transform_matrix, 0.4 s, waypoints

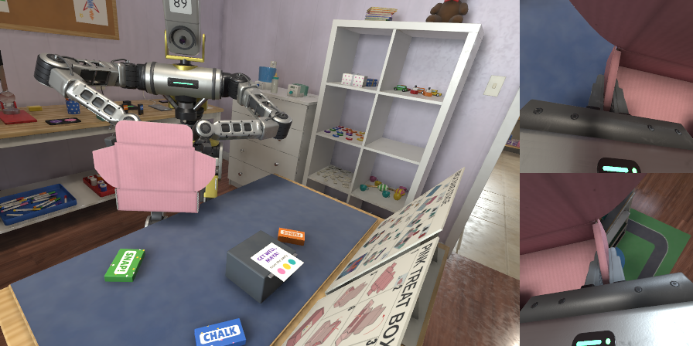R 536 -111 77, 58 -1 -82, -1 -100 0, 9. L 538 99 77, 57 0 -82, -1 -100 0, 9. Base. Camera 1260 158 494, -90 15 -41, 11 99 11
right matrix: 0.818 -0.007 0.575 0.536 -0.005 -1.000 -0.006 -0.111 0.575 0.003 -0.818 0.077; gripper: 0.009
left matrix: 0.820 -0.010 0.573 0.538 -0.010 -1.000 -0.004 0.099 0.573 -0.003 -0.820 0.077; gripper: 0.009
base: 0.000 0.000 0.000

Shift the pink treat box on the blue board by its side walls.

right matrix: 0.817 -0.002 0.576 0.535 0.001 -1.000 -0.005 -0.110 0.576 0.004 -0.817 0.077; gripper: 0.007
left matrix: 0.819 -0.009 0.573 0.539 -0.008 -1.000 -0.005 0.099 0.573 0.000 -0.819 0.077; gripper: 0.007
base: 0.000 0.000 -0.168
